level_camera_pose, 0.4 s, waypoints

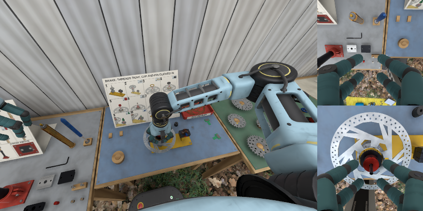R 7 487 229, 0 100 0, 98 0 21, 39, tips 19 -27 131, 19 29 131, -19 19 130, -19 -19 130. L -409 286 158, 0 100 0, 98 0 21, 24, tips 19 20 131, 19 -20 131, -19 -20 131, -19 20 131. Base. Camera 1384, 0 76 66, 100 0 0
R502622307500600500598500521039t500500500i500500500m500500500r500500500 L398571289500600500598500521024t500500500i500500500m500500500r500500500 B500500500

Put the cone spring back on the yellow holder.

R502620307500600500598500520036i500497500m500506501r500494501 Lt500499500
